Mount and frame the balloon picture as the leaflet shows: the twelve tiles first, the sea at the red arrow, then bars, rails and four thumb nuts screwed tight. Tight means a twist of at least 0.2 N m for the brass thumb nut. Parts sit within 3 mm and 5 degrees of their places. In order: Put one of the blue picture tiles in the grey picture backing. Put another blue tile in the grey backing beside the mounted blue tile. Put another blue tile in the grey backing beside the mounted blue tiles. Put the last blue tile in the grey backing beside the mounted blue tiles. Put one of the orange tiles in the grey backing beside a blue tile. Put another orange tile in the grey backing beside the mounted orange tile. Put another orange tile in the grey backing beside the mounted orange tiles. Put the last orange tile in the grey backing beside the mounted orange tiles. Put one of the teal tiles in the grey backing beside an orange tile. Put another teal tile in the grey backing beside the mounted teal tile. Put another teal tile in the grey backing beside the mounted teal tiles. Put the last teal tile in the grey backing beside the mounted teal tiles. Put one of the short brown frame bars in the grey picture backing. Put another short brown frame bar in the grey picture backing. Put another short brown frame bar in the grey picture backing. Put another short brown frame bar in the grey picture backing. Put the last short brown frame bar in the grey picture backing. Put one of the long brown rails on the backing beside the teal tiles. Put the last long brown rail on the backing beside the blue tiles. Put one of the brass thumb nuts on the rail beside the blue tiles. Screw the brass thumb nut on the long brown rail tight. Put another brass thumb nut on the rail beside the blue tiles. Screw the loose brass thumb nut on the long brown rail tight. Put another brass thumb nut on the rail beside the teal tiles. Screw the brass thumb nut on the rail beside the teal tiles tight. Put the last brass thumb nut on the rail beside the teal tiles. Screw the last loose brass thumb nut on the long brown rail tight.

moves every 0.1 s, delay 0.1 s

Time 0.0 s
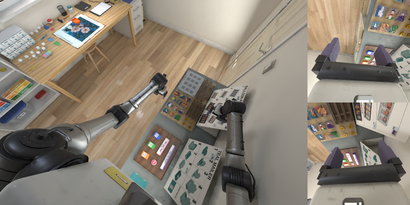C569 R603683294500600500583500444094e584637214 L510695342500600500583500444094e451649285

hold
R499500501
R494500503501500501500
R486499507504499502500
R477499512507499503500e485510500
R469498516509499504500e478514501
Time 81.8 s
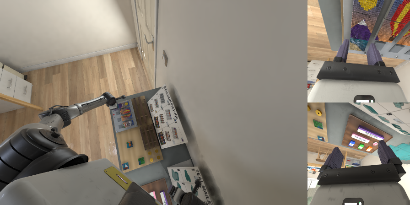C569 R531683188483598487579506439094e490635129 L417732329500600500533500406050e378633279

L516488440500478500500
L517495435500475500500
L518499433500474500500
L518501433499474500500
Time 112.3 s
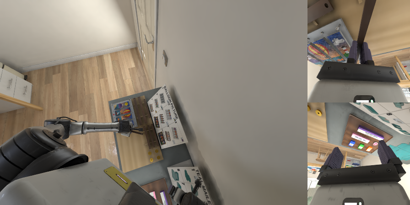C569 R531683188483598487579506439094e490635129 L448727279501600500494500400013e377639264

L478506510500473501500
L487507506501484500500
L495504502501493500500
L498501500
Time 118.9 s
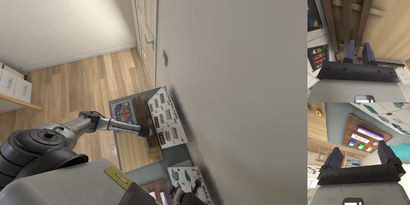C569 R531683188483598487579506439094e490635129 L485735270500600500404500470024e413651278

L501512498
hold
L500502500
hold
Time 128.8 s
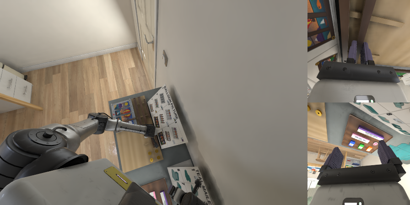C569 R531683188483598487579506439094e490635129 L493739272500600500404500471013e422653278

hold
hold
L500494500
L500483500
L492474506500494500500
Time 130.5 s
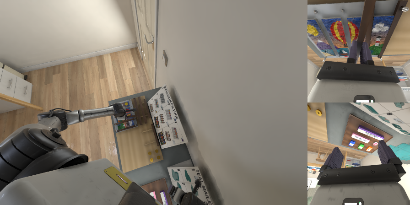C569 R531683188483598487579506439094e490635129 L435729309500600499518499402013e378634276

L483517511501488500500
L495516502500496500500
hold
hold
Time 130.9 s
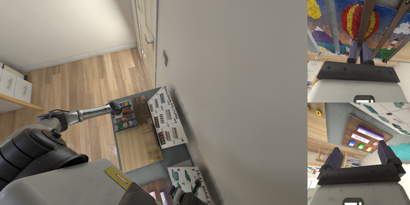C569 R531683188483598487579506439094e490635129 L431734311501600500530499404013e379636275

hold
hold
L500501500
L499502500
L500503500
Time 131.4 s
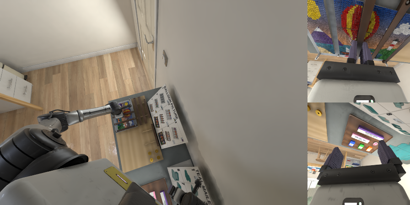C569 R531683188483598487579506439094e490635129 L431734311500600500529500404013e379636275

L500504500
L501504501
L502502501
L501501501
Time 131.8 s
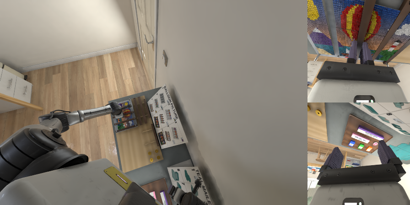C569 R531683188483598487579506439094e490635129 L431736312500600500529500404013e380637275

L499500501
L498500500
L498500498
L500501498
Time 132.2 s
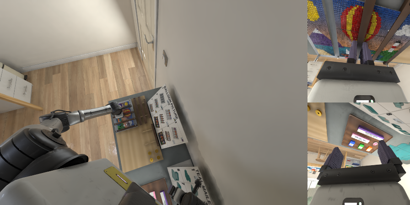C569 R531683188483598487579506439094e490635129 L430736312501600500529500404013e380637275

L502501499
hold
L501500501
L499501501
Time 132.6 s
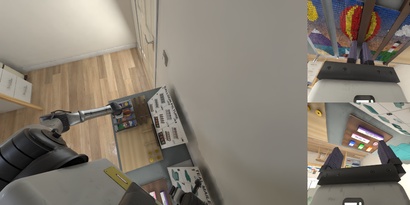C569 R531683188483598487579506439094e490635129 L431736311500600500529500404013e380637275

L499503501
L500503500
L500502500
hold
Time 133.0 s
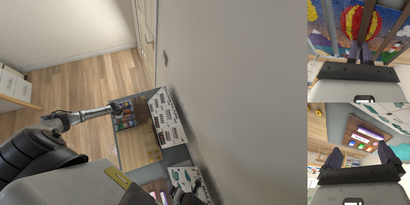C569 R531683188483598487579506439094e490635129 L431737311500600500529500404013e381637275

hold
L500500500
hold
hold
hold
L500500500500500500514
L500500500500500500511
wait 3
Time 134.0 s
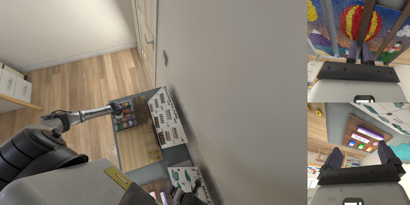C569 R531683188483598487579506439094e490635129 L431737311500600500529500404023e380637275

hold
L500497500
L501487499500501500500
L507479497500505500500
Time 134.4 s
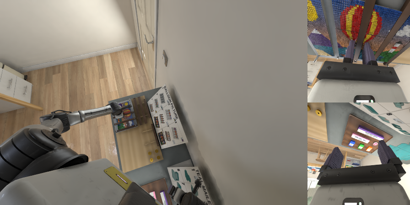C569 R531683188483598487579506439094e490635129 L431736311500600500529500404024e379636275

L524477489500516500500
L543482480500528500500
L556490474500535500500
L558497474500537500500
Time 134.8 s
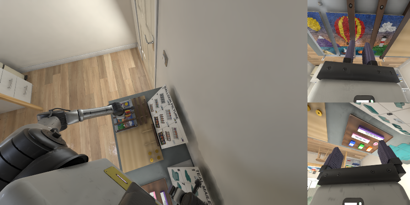C569 R531683188483598487579506439094e490635129 L443727306500600500502500400024e382637278

L558500473500538500500
L559500473500538500500
L559500473500538500500
L559500473500538500500
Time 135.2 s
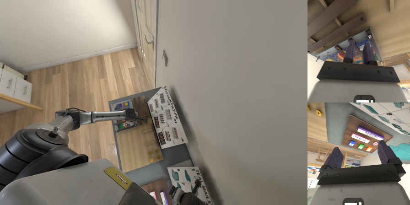C569 R531683188483598487579506439094e490635129 L467727295500600500450500413024e397644282

L558500473500538500500
L556500474500536500500
L550501477499532500500
L540503482499526500500
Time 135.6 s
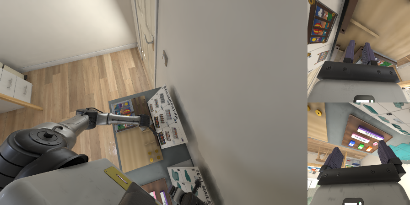C569 R531683188483598487579506439094e490635129 L490727284500600500413500450024e417650284

L526507488500517500500
L513509493500509500500
L504507497
L501502500
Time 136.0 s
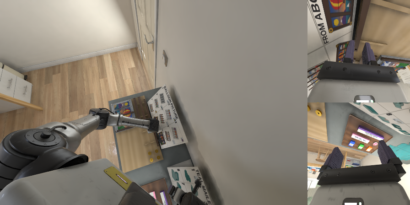C569 R531683188483598487579506439094e490635129 L500730279500600500404499471024e425651284

hold
hold
L502505495
L503510490
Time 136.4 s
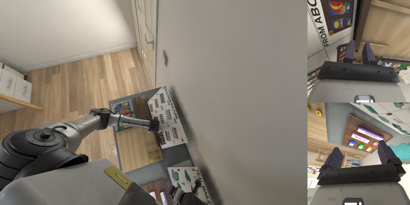C569 R531683188483598487579506439094e490635129 L500730279500600500404500471024e426651284

L504515487
L503516489
L502515493
L500512497
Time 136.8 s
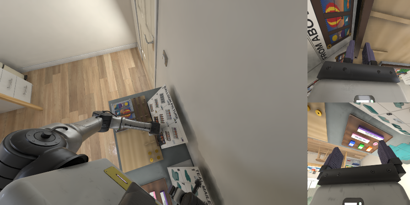C569 R531683188483598487579506439094e490635129 L501736275500600500404500471024e429653280

L500507500
L500503500
hold
hold
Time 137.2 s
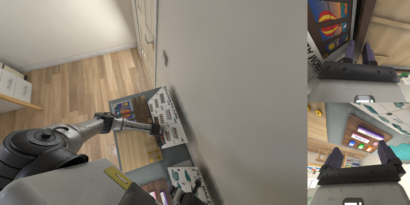C569 R531683188483598487579506439094e490635129 L501739275500600500404500471024e430654279

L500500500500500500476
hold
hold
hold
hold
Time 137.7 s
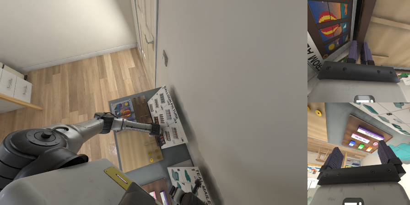C569 R531683188483598487579506439094e490635129 L501739275500600500404500471013e430654279

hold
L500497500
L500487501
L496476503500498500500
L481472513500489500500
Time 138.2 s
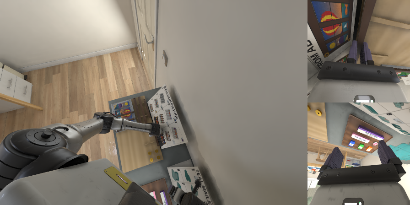C569 R531683188483598487579506439094e490635129 L501736275500600500404500470013e427653281

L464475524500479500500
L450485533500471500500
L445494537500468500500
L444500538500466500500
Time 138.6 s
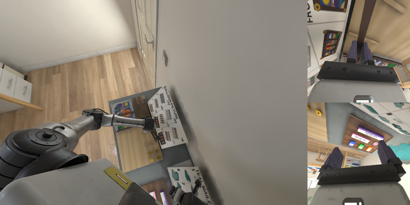C569 R531683188483598487579506439094e490635129 L486727285500600500418500442014e408648283

L444500539500466500500
L444500539500466500500
L443500539500467500500
L443501538500467501500
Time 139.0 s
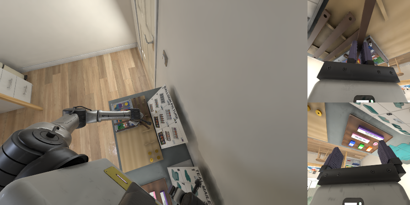C569 R531683188483598487579506439094e490635129 L463727301501600500454500411013e392640283

L444501538500467501500
L445501538500467500500
L446501537501468500500
L451505533501471500500
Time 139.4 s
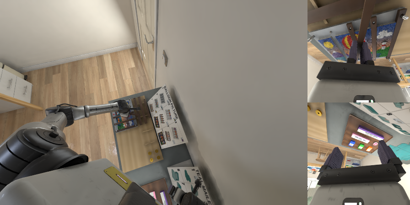C569 R531683188483598487579506439094e490635129 L440727316500600500500500400013e381633283

L460510527500476500500e495498496
L477516516500485500500
L490518506
L499512500
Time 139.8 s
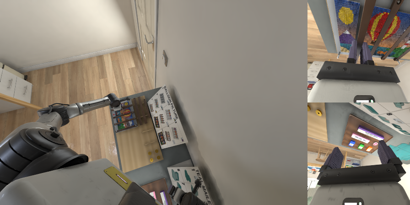C569 R535681189483598487580506440094e495633129 L428730325500600500530500405013e384632280

hold
L500500500
hold
L501501500
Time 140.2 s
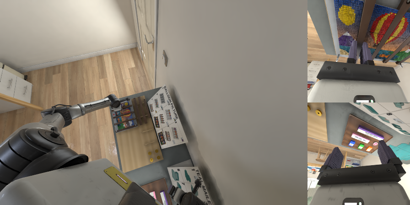C569 R535681189483598487580506440094e495633129 L428732325500600500530500405013e385632280

L501502501
L500503501
L500503500
L500503500
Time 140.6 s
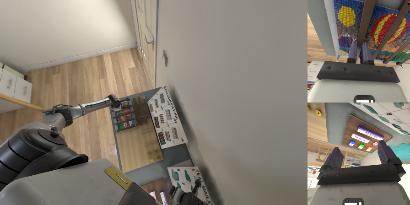C569 R535681189483598487580506440094e495633129 L428733325500600500530500405013e386633280

L502503501
hold
L500503501
L498503500
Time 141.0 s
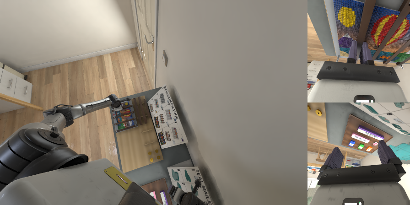C569 R535681189483598487580506440094e495633129 L428733325500600500530500405013e386633280

L498503498
L499504497
L501504497
L502504498
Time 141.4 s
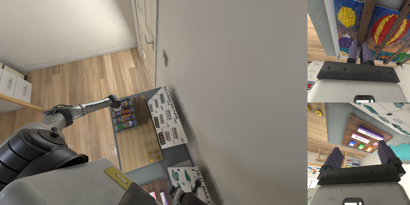C569 R535681189483598487580506440094e495633129 L428733325500600501530501405013e386633280

L501504499
L500504499
L501500499500500500500
L500500499
hold
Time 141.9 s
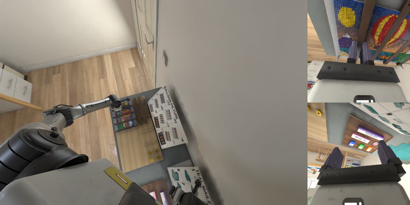C569 R535681188483598487580506440094e495633129 L429733325499600500530501405013e386633280

hold
hold
hold
hold
L500501501500500499500
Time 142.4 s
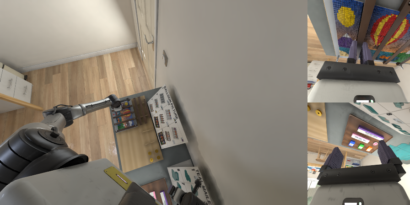C569 R535681188483598487580506440094e495633129 L428733325499600500530500405013e386633280

L500502503
L499501501
L498500499500500500500
L499500498
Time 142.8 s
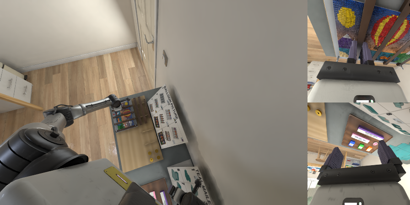C569 R535681189483598487580506440094e495633129 L428733325500600500530500405013e386633280

L502501497
L503501499
L503501502
L501501502
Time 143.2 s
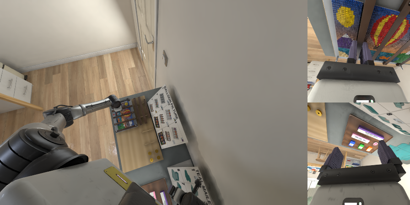C569 R535681188483598487580506440094e495633129 L429733325500600500530500405013e386633280

L500501501
L499502500
L499504500
L500504500
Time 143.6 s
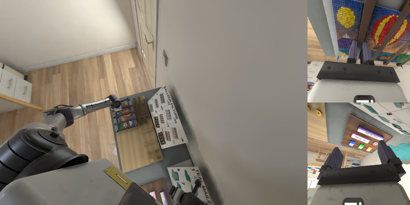C569 R535681188483598487580506440094e495633129 L428734325500600500530500405013e387634280

hold
hold
L500500500
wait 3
L500500500500500500514
L500500500500500500511
hold
hold
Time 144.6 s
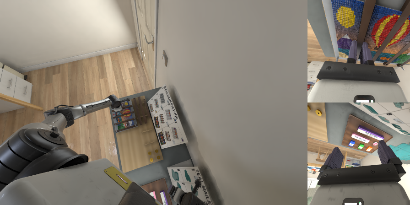C569 R535681189483598487580506440094e495633129 L428734325500600500530500405013e387634280

hold
hold
hold
L501493500
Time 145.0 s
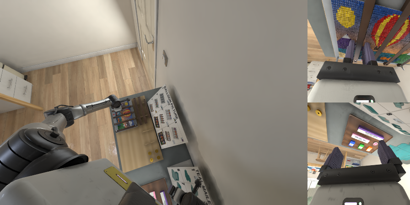C569 R535681189483598487580506440094e495633129 L428734325500600500530500405024e387634280

L502483500500499500500
L514477499500489500500
L533478497500475500500
L552485494500463500500
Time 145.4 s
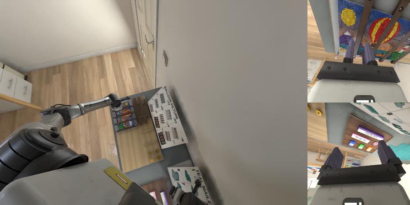C569 R535681189483598487580506440094e495633129 L434726324500600500545500411024e385633279

L561493493500456500500
L562499494500454500500
L563500494500453500500
L563500494500453500500
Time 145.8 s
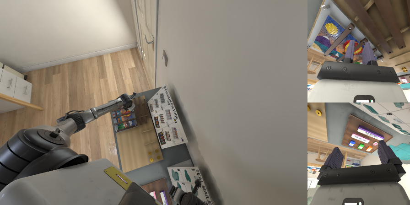C569 R535681189483598487580506440094e495633129 L459725322500600500589500455024e402646274

L563500493500453500500
L558501494500457500500
L550502494500463500500
L536505496500473500500
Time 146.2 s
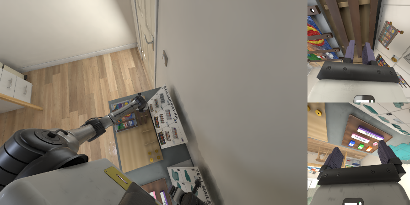C569 R535681188483598487580506440094e495633129 L483725320500600500599500515024e425654268

L521509498500483500500
L509509499500492500500
hold
hold
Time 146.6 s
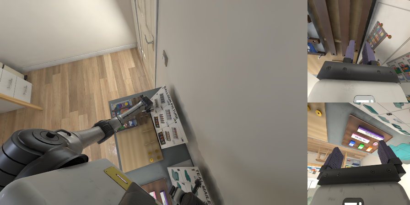C569 R535681188483598487580506440094e495633129 L489728319500600500595500531024e433655266

hold
L499501501
L498505506
L497509511
L496513513
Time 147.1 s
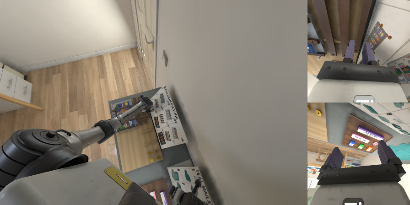C569 R535681188483598487580506440094e495633129 L489729321500600500595500530024e434655268

L496516511
L498516506
L500513502
L500507500
